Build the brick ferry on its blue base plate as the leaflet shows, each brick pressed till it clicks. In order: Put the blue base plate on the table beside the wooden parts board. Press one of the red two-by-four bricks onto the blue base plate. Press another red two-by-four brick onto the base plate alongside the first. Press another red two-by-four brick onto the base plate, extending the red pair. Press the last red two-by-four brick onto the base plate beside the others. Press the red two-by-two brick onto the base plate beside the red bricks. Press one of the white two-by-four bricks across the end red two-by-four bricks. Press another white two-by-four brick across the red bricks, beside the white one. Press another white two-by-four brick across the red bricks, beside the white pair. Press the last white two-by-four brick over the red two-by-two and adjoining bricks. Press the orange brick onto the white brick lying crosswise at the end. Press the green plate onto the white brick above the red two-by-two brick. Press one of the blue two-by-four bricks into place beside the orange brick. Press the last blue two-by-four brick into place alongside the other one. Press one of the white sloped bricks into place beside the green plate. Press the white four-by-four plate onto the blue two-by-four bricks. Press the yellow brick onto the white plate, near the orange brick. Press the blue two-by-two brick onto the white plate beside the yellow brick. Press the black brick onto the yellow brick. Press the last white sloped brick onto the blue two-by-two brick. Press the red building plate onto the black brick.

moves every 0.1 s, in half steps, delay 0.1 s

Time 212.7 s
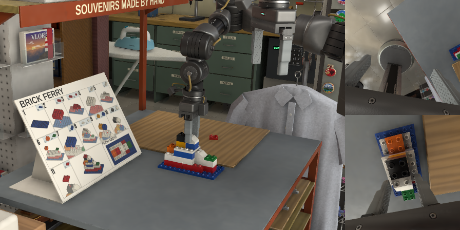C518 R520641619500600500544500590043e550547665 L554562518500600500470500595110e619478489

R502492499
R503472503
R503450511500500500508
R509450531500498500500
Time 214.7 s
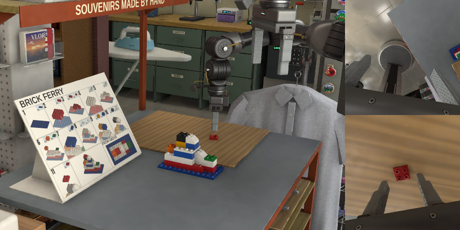C518 R544653685500600499509501600051e599564701 L554562518500600500470500595110e619477489

R499500498502500499500
hold
hold
R499514498
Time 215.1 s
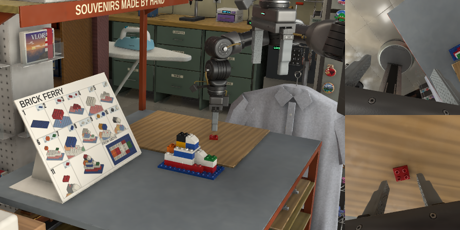C518 R544654685500600500509500600051e598564700 L554562518500600500470500595110e619477489

R499528496
R499538498
R500540500
R500530500
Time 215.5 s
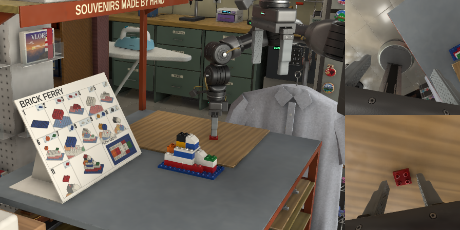C518 R544660685500600500509500600051e595564699 L554562518500600500470500595110e619477489

R500518500
hold
hold
hold
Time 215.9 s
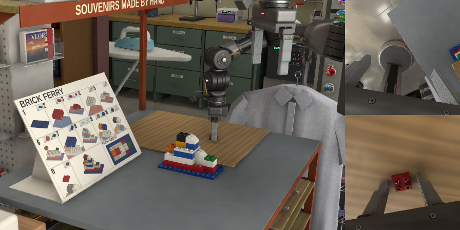C518 R544663685500600500509500600051e595564699 L554562518500600500470500595110e619477489

R499500498500500500467
hold
hold
hold
hold
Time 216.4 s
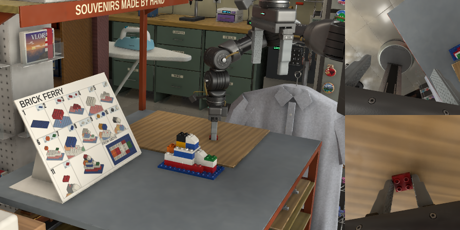C518 R544663685500600500509500600031e594564699 L554562518500600500470500595110e619477489

hold
R499486498
R498462494
R489446476
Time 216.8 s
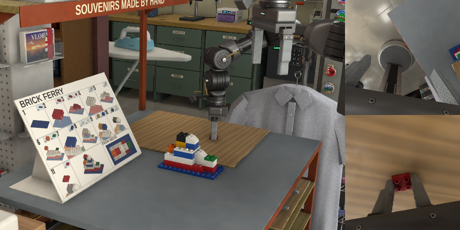C518 R544661685500600500509500600030e596564699 L554562518500600500470500595110e619477489

R479442450500504500500
R465446425500510500500
R457454413500514500500
R453460406499516498500
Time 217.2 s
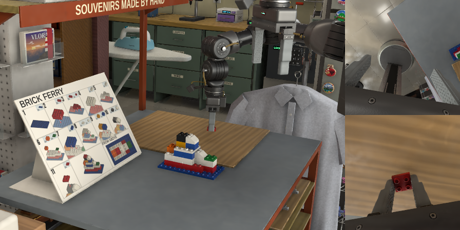C518 R538650674499600500513500599030e588561697 L555562518500600500470500595110e619477489

R454464403499518498500
R455464401500520500500
R456464405500520500500
R455464405498520501500e426466443
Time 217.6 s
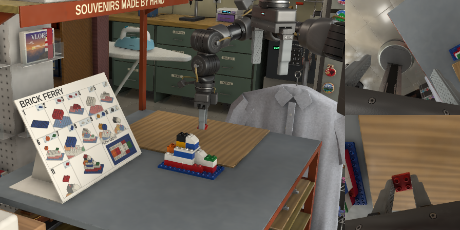C518 R529642654500600501526499597030e572556688 L554562518500600500470500595110e619477489

R455464405498518501500e430456440
R454464403500518500500e429450430
R455466405500516500500e434452426
R459476414500512500500e444466431
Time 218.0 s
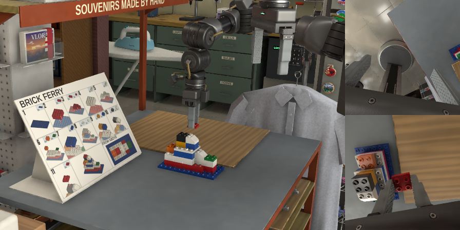C518 R520635635500600500538500592030e558547674 L554562518500600500470500595110e619478489

R468490430500508500500e455484442
R480502454498504501500e472496463
R490504480498502501500
hold
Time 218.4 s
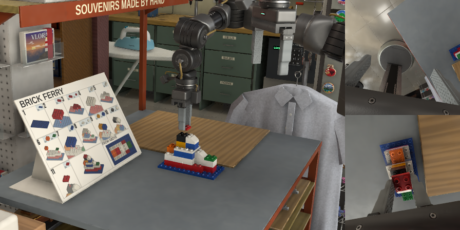C518 R513633622500600500543500590030e551544665 L554562517500600500470500595110e619478489

hold
hold
R500506500
R498512501
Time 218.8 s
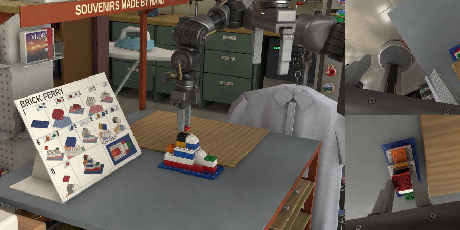C518 R513634622500600500543500590030e551545665 L554562518500600500470500595110e619478489

R499516502
R501514502
R502514499
R502514499
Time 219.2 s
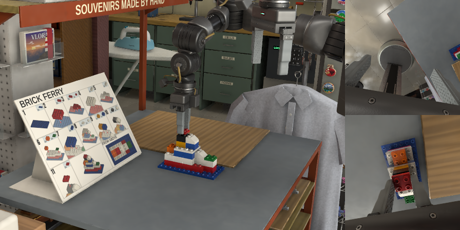C518 R513637622500600500543500590030e551546665 L554562518500600500470500595110e619478489

R500516500
R500518500
R500518500
hold
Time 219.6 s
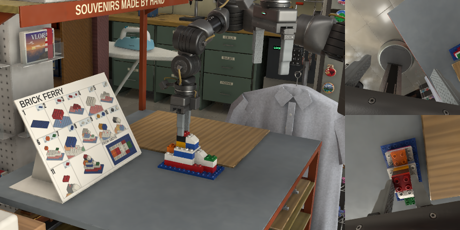C518 R513638622500600500543500590030e550547665 L555562517500600500470500595110e619478489

hold
R500506500
R500500500500500500512
hold
R500498500
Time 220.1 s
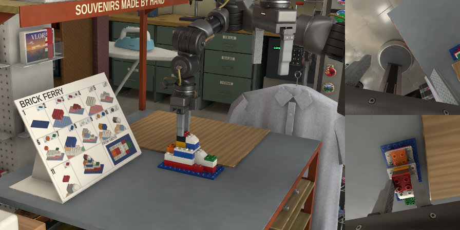C518 R513638622500600500543500590034e550547665 L554562517500600500470500595110e619478489

hold
R502492499
R500468500
R498440501
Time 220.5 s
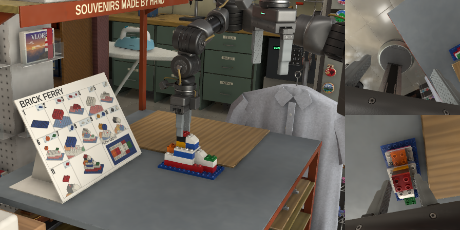C518 R513637622500600500543500590042e551546665 L554562517500600500470500595110e619478489

R494424502e510448497
R487422506e511442495
R472426513e506446486
R460434519e502450479
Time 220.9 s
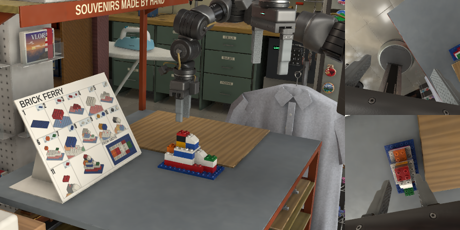C518 R511622623499600500543500590042e553536664 L554562517500600500470500595110e619478489

R453440523e498454473
R456452520
R472470513
hold
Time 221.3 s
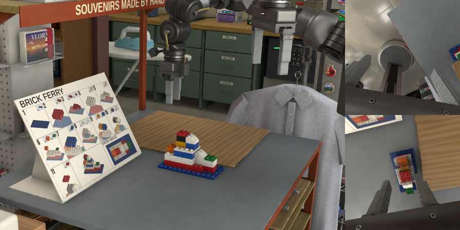C518 R502611627500600500543500590042e552529660 L554562518500600500470500595110e619478489

hold
hold
hold
hold
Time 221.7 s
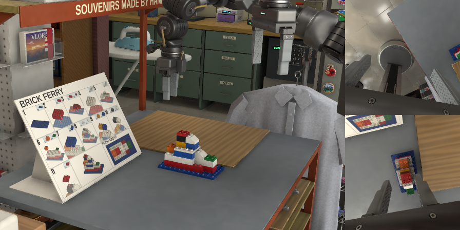C518 R502610628500600500543500590042e552529660 L554562518500600500470500595110e619478489

hold
hold
hold
hold
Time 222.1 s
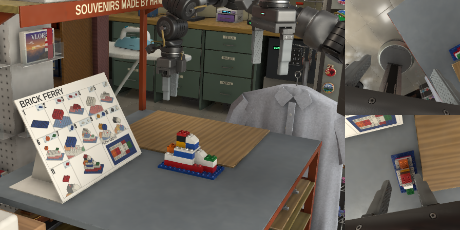C518 R502610628500600500543500590042e552529660 L554562517500600500470500595110e619478489

hold
hold
hold
hold
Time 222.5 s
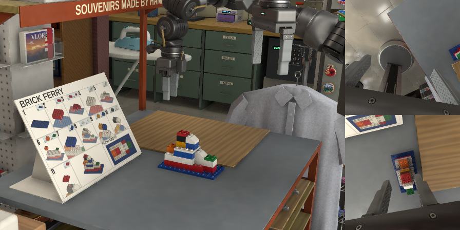C518 R502610628500600500543500590042e552529660 L554562518500600500470500595110e619478489

done
